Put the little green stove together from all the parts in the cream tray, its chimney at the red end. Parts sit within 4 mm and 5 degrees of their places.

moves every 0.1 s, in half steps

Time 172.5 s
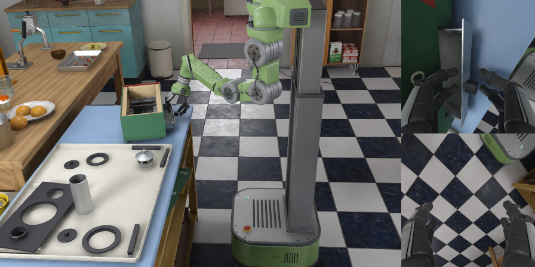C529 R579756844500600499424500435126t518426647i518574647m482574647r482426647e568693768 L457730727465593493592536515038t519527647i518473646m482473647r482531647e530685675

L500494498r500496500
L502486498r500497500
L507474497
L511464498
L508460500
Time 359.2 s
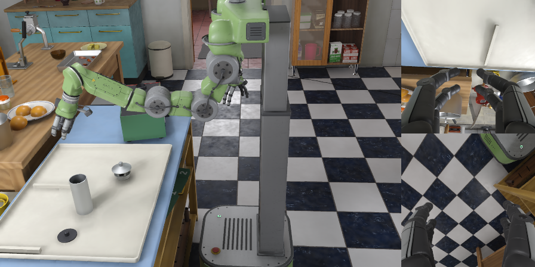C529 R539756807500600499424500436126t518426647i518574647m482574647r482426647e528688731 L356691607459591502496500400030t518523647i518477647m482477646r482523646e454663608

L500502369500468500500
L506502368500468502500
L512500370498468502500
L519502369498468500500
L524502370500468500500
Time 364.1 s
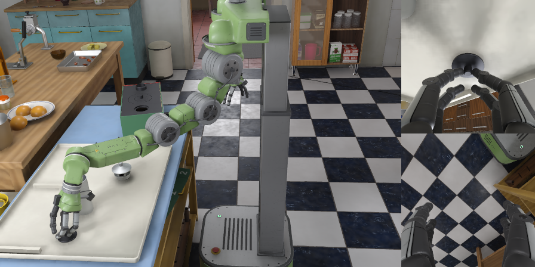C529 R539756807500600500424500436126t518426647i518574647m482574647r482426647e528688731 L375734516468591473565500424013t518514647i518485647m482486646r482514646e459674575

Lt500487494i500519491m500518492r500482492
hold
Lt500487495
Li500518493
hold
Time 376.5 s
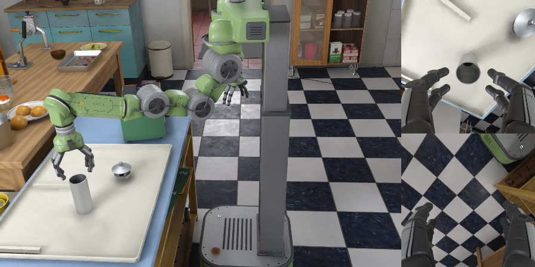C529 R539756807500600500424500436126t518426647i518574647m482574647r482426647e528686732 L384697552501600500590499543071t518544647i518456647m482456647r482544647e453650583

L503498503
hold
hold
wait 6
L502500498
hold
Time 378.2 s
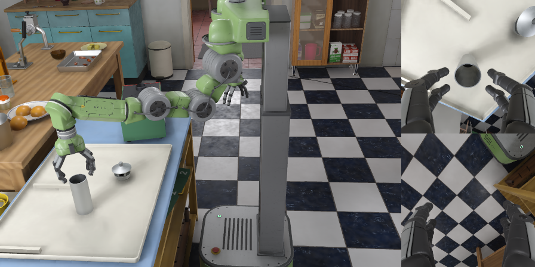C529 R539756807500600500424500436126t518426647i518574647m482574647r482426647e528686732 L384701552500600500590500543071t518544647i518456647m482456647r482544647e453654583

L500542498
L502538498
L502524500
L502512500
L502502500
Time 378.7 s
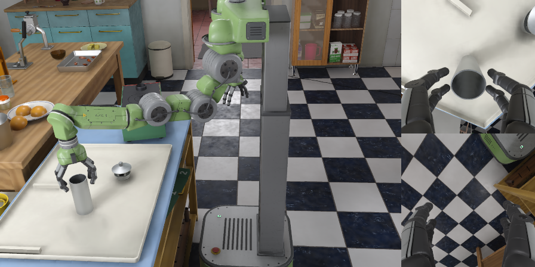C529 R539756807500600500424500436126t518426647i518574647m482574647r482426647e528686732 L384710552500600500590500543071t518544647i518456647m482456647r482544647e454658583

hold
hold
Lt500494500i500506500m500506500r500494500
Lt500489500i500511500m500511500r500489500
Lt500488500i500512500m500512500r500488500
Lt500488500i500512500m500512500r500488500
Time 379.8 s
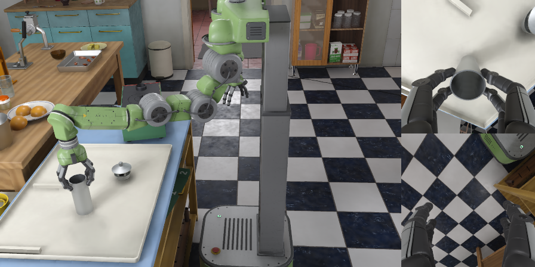C529 R539756807500600500424500436126t518426647i518574647m482574647r482426647e528686732 L384710552500600500590500543044t519530646i518470646m482470646r482529646e454659583

Lr500466486
Lt500475491
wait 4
L502496500
hold
hold
L502482502
L499468506
L490450526500506502500
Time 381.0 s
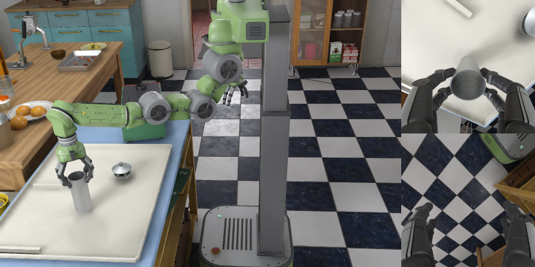C529 R539756807500600500424500436126t518426647i518574647m482574647r482426647e528686732 L383706553500600500590500543043t520529646i518470646m482470646r482529646e454657583

L481440551500512500500
L468438581500518500500
L462448600500522500500e474466543
L463458613502526500500e477476550
L466462615502526500500e476478552
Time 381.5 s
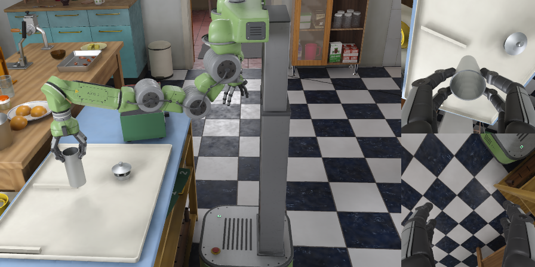C529 R539756807500600500424500436126t518426647i518574647m482574647r482426647e528686731 L374694576499600500597500525043t520529646i518470646m482470646r482529646e449649593

L472464617500526500500e480480555
L478466618500526500500t498476491i501537484m501536485r501466486e480484555
L482466619502526500500i501537484m501536485r501466486e484484556
L486464622502526500500i501537485m501536486r501466487e483478558
L492464621502526500500i501536485m501536486r501466487
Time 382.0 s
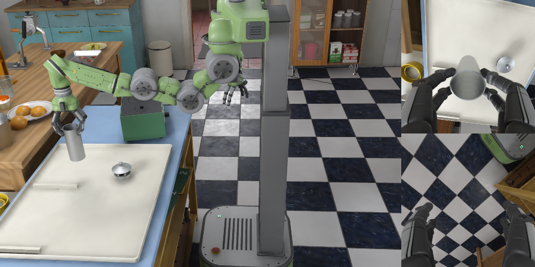C529 R539756807500600500424500436126t518426647i518574647m482574647r482426647e528686732 L369686607500600500600500502043t519529646i518470646m482470646r482529646e444644607

L498466620500526500500i501536485m501536486r501466487
L504466622500526500500i501536485m501536486r501466487
L510464623502526500500i502536485m502536486r502466487e499476561
L516466622502526500500i502536485m502536486r502466487e499486561
L520466621502526500500i502536485m502536486r502466487e501484562
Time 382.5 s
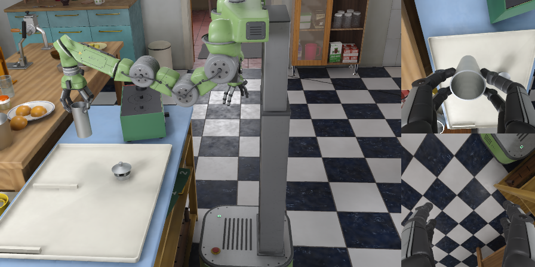C529 R539756807500600500424500436126t518426647i518574647m482574647r482426647e528686732 L370678636500600500598500481043t519529646i518470646m482470646r482529646e443638623

L525464620502526500500i502536485m502536486r502466487e503478560
L529464619502526500500i502536485m502536486r502466487
L536466616502526500500i502536485m502536486r502466487
L541466613502526500500i502536485m502536486r502466487
L547466613500526500500i502536485m502536486r502466487
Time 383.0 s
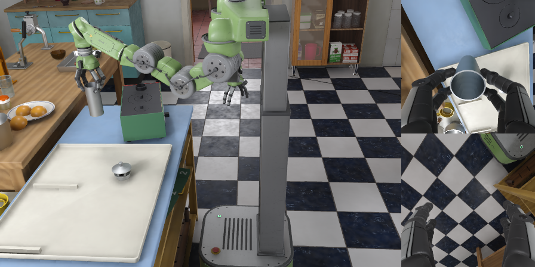C529 R539756807500600499424500436126t518426647i518574647m482574647r482426647e528686732 L377670667500600501591501459043t519529646i518470646m482470646r482529646e446631638

L551466612500524500500i502537484m502536485r502466486e518476559
L553472604502524500500i502537484m502536485r502466486e519484555
L552478591502522500500i502536485m502536486r502466487
L544490569502518500500i502536485m502536486r502466487
L531498546502512500500i502536485m502536486r502466487
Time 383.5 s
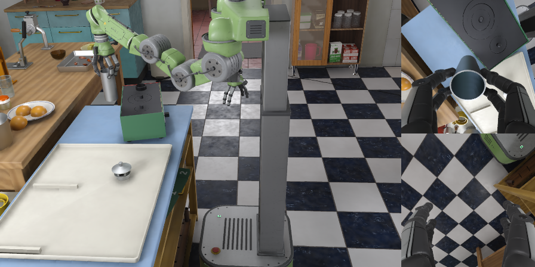C529 R539756807500600499424500436126t518426647i518574647m482574647r482426647e528686731 L390665694499600501580501440043t519529646i518470646m482470646r482529646e451626652

L518504522i502536485m502536485r502466487
L509502506i502536485m502536485r502466487
L504500499500500500500i502536485m502536485r502466487
L503498497i502536485m502536486r502466487
Li502536485m502536486r502466487
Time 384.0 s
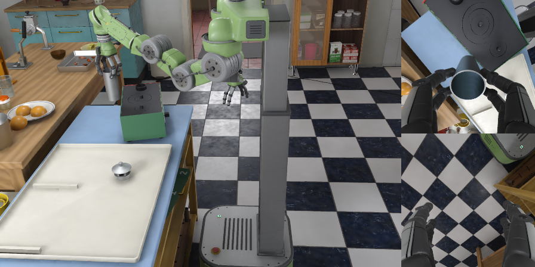C529 R539756807500600500424500436126t518426647i518574647m482574647r482426647e528686731 L391666696499600501579501439043t519529646i518470646m482470646r482529646e452627653

L503496497i502536485m502536485r502466487
Li502536485m502536485r502466487
Li502536485m502536485r502466487 B498494500
Li502536485m502536485r502466487 B494484500
Li502536485m502536485r502466487 B490472500
Li502536485m502536485r502466487 B486462499
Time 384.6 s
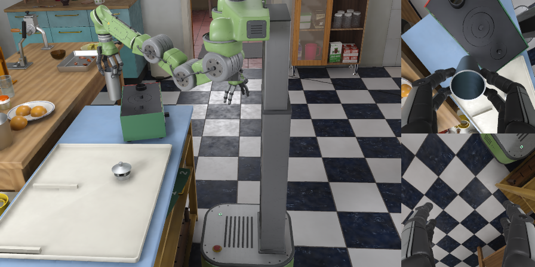C529 R541755812500600500424500436126t518426647i518574647m482574647r482426647e531686737 L393666700500600502580501439043t519529646i518470646m482470646r482529646e455627659

Li502536485m502536485r502466487 B483454499
Li502537485m502536485r503466487 B481448499
Li503537485m503536485r503466487 B480445499
Li503536485m503536485r503466487 B480444499
Li503536485m503536485r503466487 B481447499
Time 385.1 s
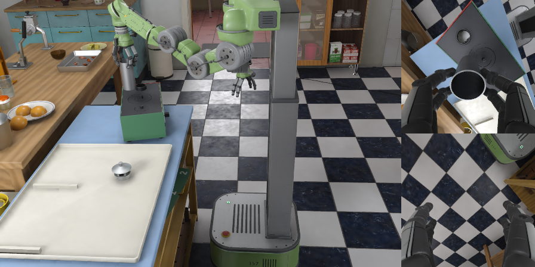C529 R555756838500600499423500436126t518426647i518574647m482574647r482426647e543686762 L407666728499600501579501439043t519529646i518470646m482470646r482529646e467627684

Lt499476492i503537485m503536485r503466487 B483453499
Li503537485m503536485r503466487 B485460499
Li503537485m503536485r503466487 B489469500
Li503536485m503536485r503466487 B493480500
Li503536485m503536485r503466487
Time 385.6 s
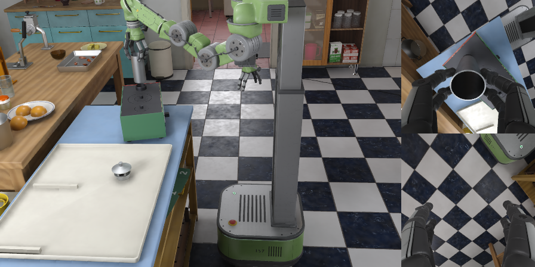C529 R564757857500600499423499436126t518426647i518574647m482574647r482426647e552686780 L416666747499600501579501439043t519529646i518470646m482470646r482529646e476627702

Li503536485m503536485r503466487
Li503537485m503536485r503466487
Li503537485m503536485r503466487
Li503537485m503536485r503466487
Li503536485m503536485r503466487
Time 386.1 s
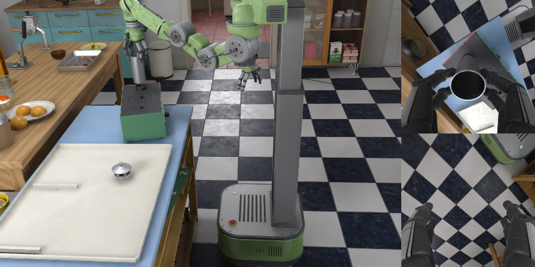C529 R563756856500600500423500436126t518426647i518574647m482574647r482426647e552686780 L415666746500600501579501439043t519529646i518470646m482470646r482529646e476627703

Li503536485m503536485r503466487
Li503536485m503536485r503466487
Li503537485m503536485r503466487
Li503537485m503536485r503466487
Li503537485m503536485r503466487
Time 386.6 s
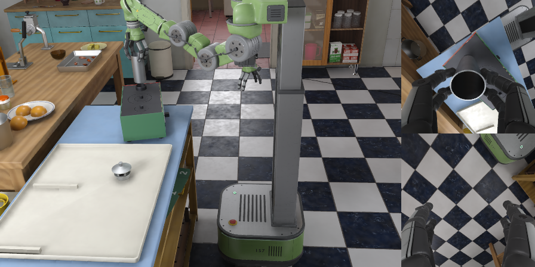C529 R564756856500600500423500436126t518426647i518574647m482574647r482426647e552686780 L416666746500600501579501439043t519529646i518470646m482470646r482529646e476627703

L504502499i503536485m503536485r503466487
L503510497i503536485m503536485r503466487
L501516494i503537485m503536485r503466487
L501512494i503537485m503536485r503466487
L503506497i503537485m503536485r503466487
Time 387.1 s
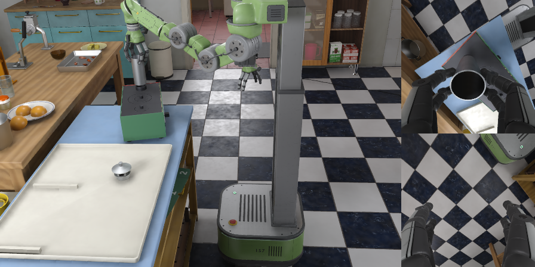C529 R564756856500600499423500436126t518426647i518574647m482574647r482426647e552686780 L416669746499600501579501439043t519529646i518470646m482470646r482529646e476630703

Li503537485m503536485r504466487
Li503537485m504536485r504466487
Li504537485m504536485r504466487
Li504537485m504536485r504466487
Li504537485m504536485r504466487
Li504537485m504536485r504466487
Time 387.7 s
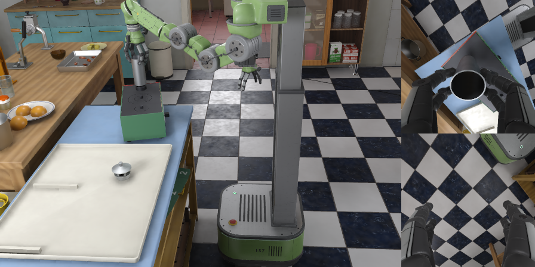C529 R564756856500600499423500436126t518426647i518574647m482574647r482426647e552686781 L416670746499600501579501439043t519529646i518470646m482470646r482529646e476630703

L503498495i504537485m504536485r504466487
Li504537485m504536485r504466487
Li504537485m504536485r504466487
Li504537485m504536485r504466487
Li504537485m504536485r504466487
Li504537485m504536485r504466487
Li504537485m504536485r504466487
Li504537485m504536485r504466487
Li504537485m504536485r504466487
Lt498476492i504537485m504536485r504466487
Li504537485m504536485r504466487
Li504537485m504536485r504466487
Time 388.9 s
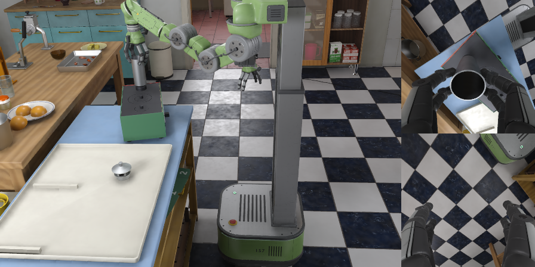C529 R564756856500600499423500436126t518426647i518574647m482574647r482426647e552686781 L416670746499600501579501439043t519529646i518470646m482470646r482529646e476630702

Li504536485m504536485r504466487
L504504499i504536485m504536485r504466487
L506512501498500500500i504536485m504536485r504466487
L504522501i504536485m504536485r504466487
L502524498i504536485m504536485r504466487
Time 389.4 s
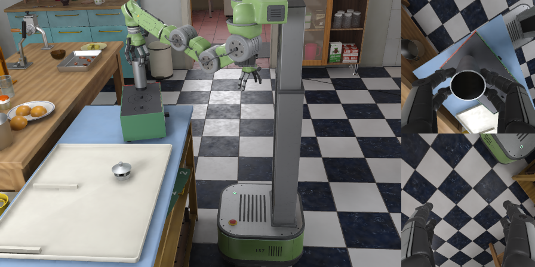C529 R564756856500600499423500436126t518426647i518574647m482574647r482426647e552686781 L416673746500600500579500439043t518529646i518470646m482470646r482529646e476632703

L503528497i504536485m504536485r504466487
L503530497i504536485m504536485r504466487
L503532497i504536485m504536485r504466487
L503532497i504536485m504536485r504466487
L505536497i504536484m504536485r504466487
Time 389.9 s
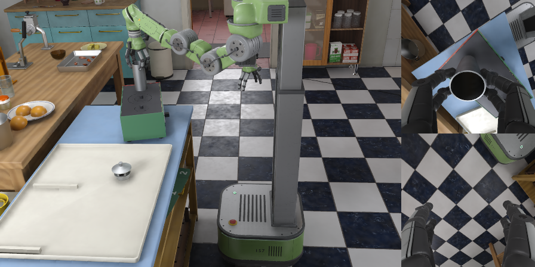C529 R564756856500600500423500436126t518426647i518574647m482574647r482426647e552685781 L416677746498600501579502439043t518529646i518470646m482470646r482528645e477637703

L505536497t500476492i500536486m500536486r500466487
L503530497
L503520497
L505512497
L505504497
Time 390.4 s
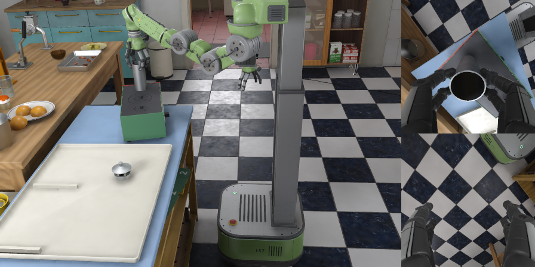C529 R564756856500600499423500436126t518426647i518574647m482574647r482426647e552686781 L416677746499600501579501439042t519528645i518470645m482470645r482529645e477636703

L505500497
L505500497
hold
hold
L505500497
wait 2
Lt499487497i500519495m500519495r500481495
Lt500500499i500501500m500501500r500499500
Lt500501500i500499500m500499500r500501500
L503502497t500501500i500499500m500499500r500501500
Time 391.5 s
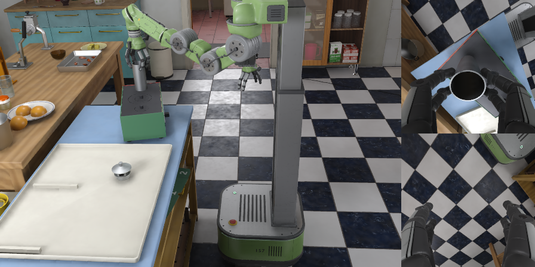C529 R564756856500600499423500436126t518426647i518574647m482574647r482426647e552686781 L416677746499600500579501439046t520530646i518468646m482468646r482530646e477636703

L503502497t500502500i500499500m500499500r500501500
Lt500502500i500499500m500499500r500502500
Lt499510500i500492500m500492500r500510500
Lt499511501i500487501m500488501r500513501
Li500489501r500510501
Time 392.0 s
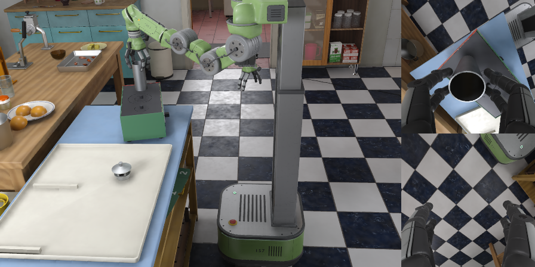C529 R564756856500600499423500436126t518426647i518574647m482574647r482426647e552686781 L416678746500600500579500439061t519539646i518461646m482461646r482538646e477636703

Li500495500m500496500
Li500501500r500501500
Li500501500m500501500
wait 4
L503490497
L503478497
L502462498e497476503
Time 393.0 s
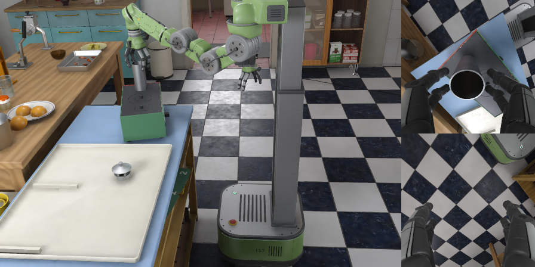C529 R564756856500600499423500436126t518426647i518574647m482574647r482426647e552686781 L416676746500600500579500439070t519543647i518457646m482457647r482543647e477634703

L503450497
L502452498
L503470497
L503488497
L503496497
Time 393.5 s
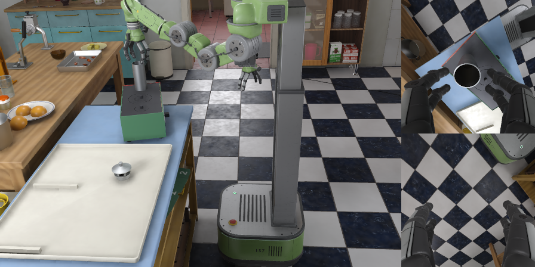C529 R564756856500600499423500436126t518426647i518574647m482574647r482426647e552685781 L416667746500600500579500439070t519543647i518457646m482457647r482543647e476628703

hold
L502498498
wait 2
L499486494t500495500i500506500m500506500r500495500
L493478486502502500500t500489500i500511500m500511500r500489500
L473478464502506502500t500488500i500512500m500512500r500488500
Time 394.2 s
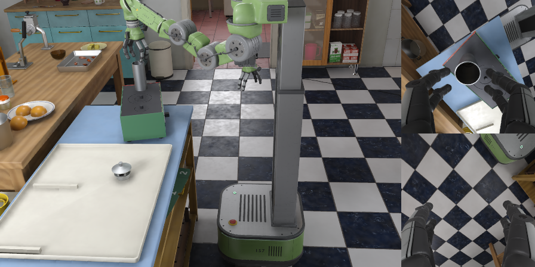C529 R564756856500600499423500436126t518426647i518574647m482574647r482426647e552685781 L415665745500600501579501438061t519538647i518461646m482461647r482539647e476626703

L453492441502510502500t500488500i500512500m500512500r500488500
L436508415502514502500t500496500i500504500m500504500r500496500
Re500498502 L428524399502516502500t500492498i500511498m500512498r500488498e457538454
L428534388501518504500t500497500i500502500m500502500r500498500e458544446
Re500500502 L434538386501518504500t500496500i500504500m500505500r500495500e467540444
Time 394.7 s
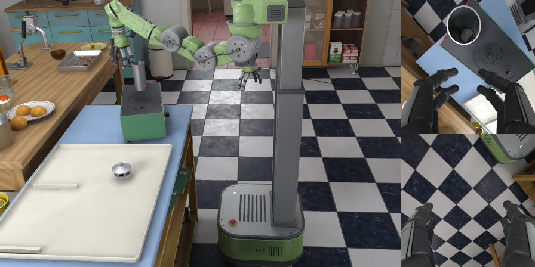C529 R564756856500600500423500436126t518426647i518574647m482574647r482426647e552685781 L399668724498600502571503429034t519525646i518475646m482475646r482525646e467631692

Re500498502 L443538384501516506500t500494499i500508498m500508498r500491498e474532439
L450536379501516506500t500485495i500522493m500523492r500477492
L457538374501516506500t500499500i500501500m500501500r500499500
L466540372499518506500t500505502i500494503m500493503r500507503
L473540369499518506500r500513504
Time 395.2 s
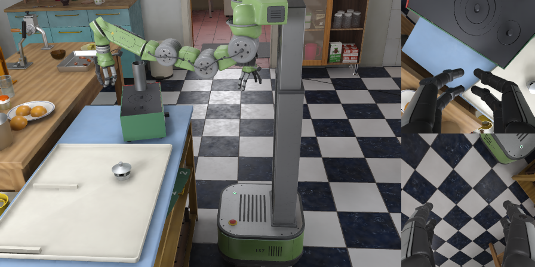C529 R564756856500600499423500436126t518426647i518574647m482574647r482426647e552685781 L386678693494600503559506419022t519520646i518482645m482482645r482517645e461640676

L481538369499516506500
L492540367497516505500i500498500m500498500
L500540367497516505500
L510538367497516505500
L518538369497516505500
